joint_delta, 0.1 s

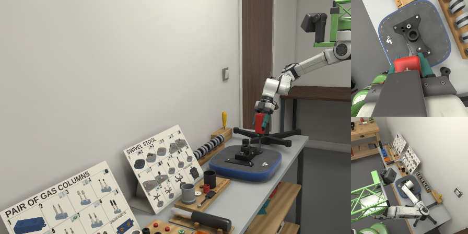R joints 27 68 -111 123 45 -59 31, 703 325 222, 12 49 -86, 97 -25 0, 46. Torso joints 552. Base. Camera 157 1951 729, 54 -80 -25, -84 -54 -6

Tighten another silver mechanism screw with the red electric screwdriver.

R500494497495493499506490 B500500500
